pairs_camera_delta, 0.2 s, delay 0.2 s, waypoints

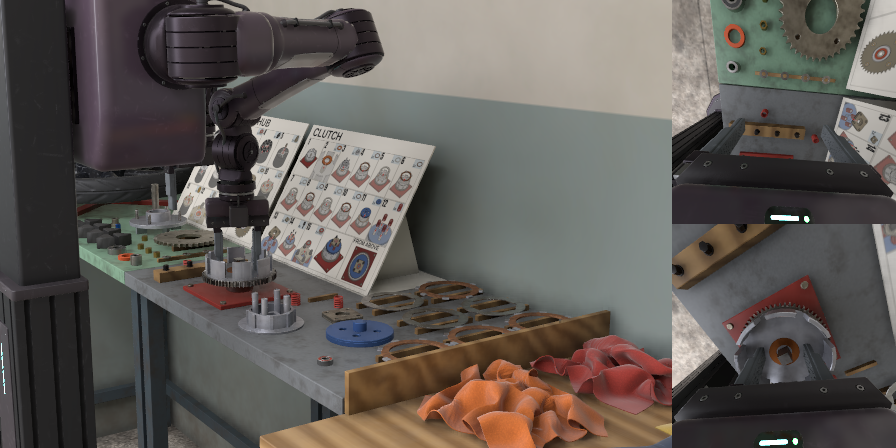R -178 72 1813, 0 98 21, 98 -4 18, 54. L -274 -48 2004, 1 98 21, 84 -12 54, 110. Base. Camera 508, 0 -98 -21

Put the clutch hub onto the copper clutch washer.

R: position x=+1 y=-7 z=-2 rotation rx=+0.1 ry=+0.0 rz=-0.1 | L: rotation rx=+0.0 ry=-0.2 rz=+0.0 | base forward=+0 left=+0 turn_left=-0.1
